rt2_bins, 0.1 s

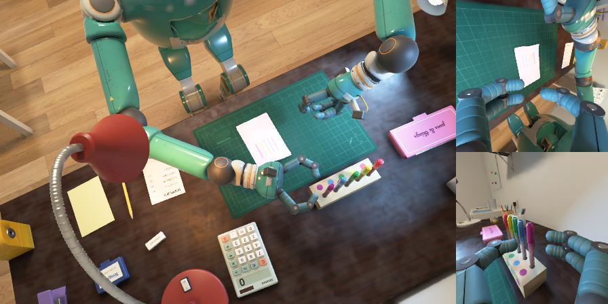R 774 62 874, 58 81 -1, 81 -58 -1, 40, tips 0 -29 130, 12 28 130, -12 28 130. L 600 130 893, -16 -65 -74, -14 -73 67, 22, tips 0 21 129, 12 -19 131, -12 -19 131. Base. Camera 889 -132 1619, -37 5 -93, 41 90 -11

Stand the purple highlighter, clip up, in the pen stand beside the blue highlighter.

0 120 117 132 128 128 128 173 128 128 128 128 128 128 128 128 128 128 128 128 128 128 128 210 128 128 128 128 128 128 128 128 128 128 128 128
